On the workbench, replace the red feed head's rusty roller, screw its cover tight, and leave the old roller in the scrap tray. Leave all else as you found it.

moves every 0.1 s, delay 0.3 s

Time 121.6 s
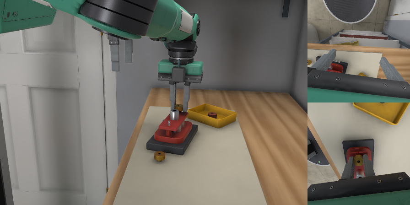C519 R515577464500600501591500458021e482506379 L474554493499600501524500597110e514444556

R498499500500554499500
R498499500500554500500
R498499500500554500500
R498499500500554500500
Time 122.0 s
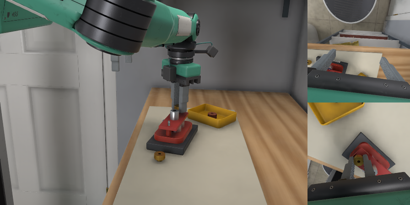C519 R515577464500600501534501406021e479512379 L474554493499600501524500597110e514444556

R498499500500554500500e495513503
R499499500500554500500
R499499500500554500500
R499499500500554500500
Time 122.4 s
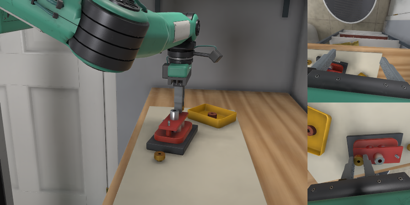C519 R515577464501600501459501409021e477518380 L474554493499600501524500597110e514444556

R499499500500551500500
R499499500500545500500
R499499500500528500500
hold
